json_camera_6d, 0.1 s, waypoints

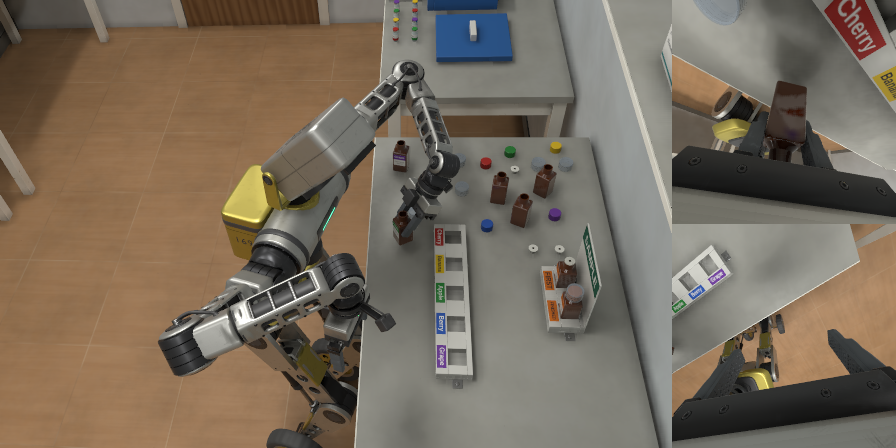R 28 221 1310, 8 64 76, -37 73 -58, 110. L 174 6 1794, -45 73 51, 40 68 -62, 40. Base. Camera 1469, -8 -64 -76
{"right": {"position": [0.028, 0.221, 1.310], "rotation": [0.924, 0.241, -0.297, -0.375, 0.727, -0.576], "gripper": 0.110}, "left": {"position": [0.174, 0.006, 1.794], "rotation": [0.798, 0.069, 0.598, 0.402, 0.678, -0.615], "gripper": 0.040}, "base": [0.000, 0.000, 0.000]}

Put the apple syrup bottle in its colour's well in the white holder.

{"right": {"position": [0.029, 0.222, 1.310], "rotation": [0.924, 0.242, -0.297, -0.375, 0.727, -0.575], "gripper": 0.110}, "left": {"position": [0.221, 0.048, 1.734], "rotation": [0.851, 0.188, 0.490, 0.205, 0.740, -0.641], "gripper": 0.030}, "base": [0.000, 0.000, 0.000]}
